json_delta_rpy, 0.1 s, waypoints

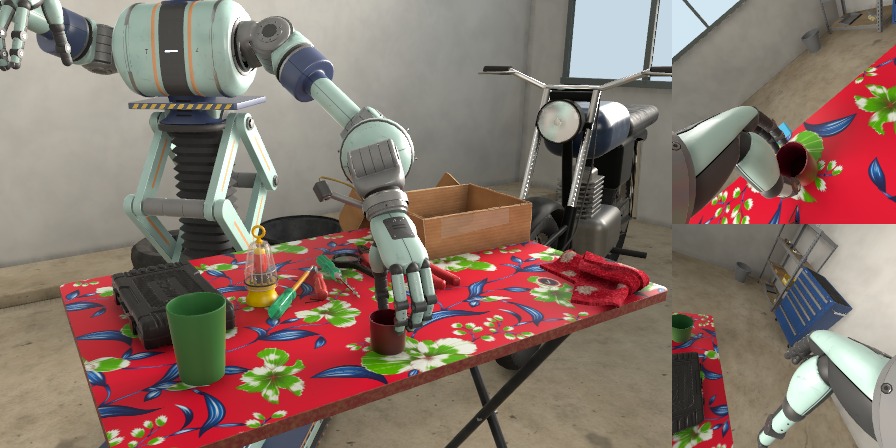R 576 40 1134, 0 0 -100, 100 0 0, 96, tips 15 -12 123, 21 106 124, 4 106 125, -13 107 122. L 624 600 789, 1 -1 -100, -81 -59 0, 46, tips 15 -17 124, 21 -78 126, 4 -78 125, -12 -74 122. Camera 1376 737 1146, -92 -26 -28, -27 96 -2

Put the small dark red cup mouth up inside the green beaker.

{"right": {"position": {"x": 0.2, "y": 0.8, "z": 0.1}}, "left": {"position": {"x": 0.5, "y": 0.2, "z": 0.3}, "rotation": {"roll": 0.2, "pitch": 0.0, "yaw": -0.2}, "grip": 0.30, "thumb": {"thumb_x": 0.9, "thumb_y": -9.7, "thumb_z": -1.4}, "index": {"index_x": 0.0, "index_y": 10.0, "index_z": -1.0}, "middle": {"middle_x": 0.0, "middle_y": 3.6, "middle_z": -1.0}, "ring": {"ring_x": 0.0, "ring_y": 2.5, "ring_z": 0.0}}}
